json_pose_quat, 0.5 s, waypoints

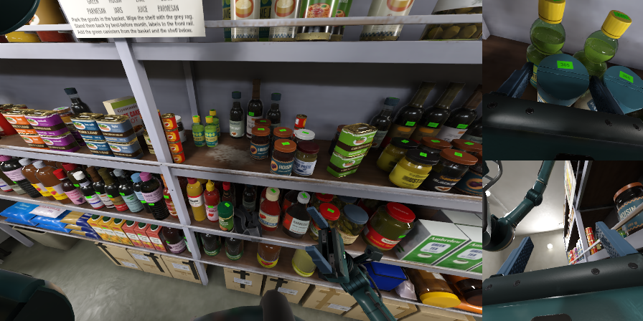R 364 -115 1083, 12 65 75, 98 -18 -1, 100. L 618 93 1588, 91 -1 -42, 0 -100 1, 88. Base. Head 10 35. Camera 116 15 1440, 81 14 -57, 17 -98 0
{"right": {"position": [0.364, -0.115, 1.083], "rotation": [0.601, -0.276, -0.225, -0.715], "gripper": 0.100}, "left": {"position": [0.618, 0.093, 1.588], "rotation": [0.005, 0.843, 0.000, 0.538], "gripper": 0.088}, "base": [0.000, 0.000, 0.000], "head": [0.175, 0.611]}

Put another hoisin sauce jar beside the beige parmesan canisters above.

{"left": {"position": [0.600, 0.092, 1.581], "rotation": [-0.010, 0.843, 0.023, 0.537]}}
